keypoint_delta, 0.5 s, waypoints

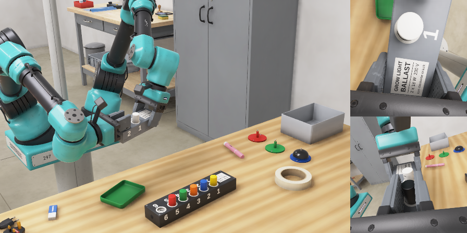R -165 492 1202, 70 -6 71, 71 18 -69, 19. L -111 531 1294, -36 91 -19, -76 -16 63, 60. Camera 732, -1 38 93, 100 3 0

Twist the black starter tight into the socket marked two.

R499506501514505486487498513 L501499501506501492491498505
